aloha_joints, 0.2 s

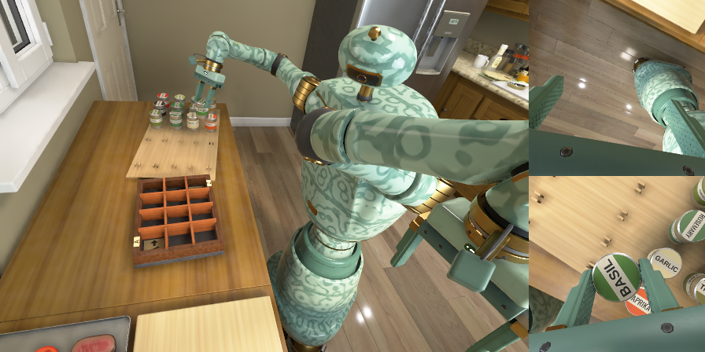R joints 119 102 -89 115 -114 103 -45, 403 -485 161, 33 16 -93, 44 -90 1, 47. L joints 126 -14 64 102 -4 149 18, 348 451 339, 0 0 -100, 0 -100 0, 110. Torso joints 242. Base. Camera 651 509 649, -39 -68 -63, -91 40 13
[2.201, -0.240, 1.112, 1.782, -0.062, 2.605, 0.312, 1.00, 2.075, 1.782, -1.562, 2.005, -1.989, 1.804, -0.777, 0.43, 0.242, 0.000, 0.000, 0.000]

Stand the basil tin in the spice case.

[2.202, -0.240, 1.113, 1.782, -0.063, 2.605, 0.312, 1.00, 2.058, 1.666, -1.572, 2.069, -1.971, 1.731, -0.580, 0.34, 0.242, 0.000, 0.000, 0.000]
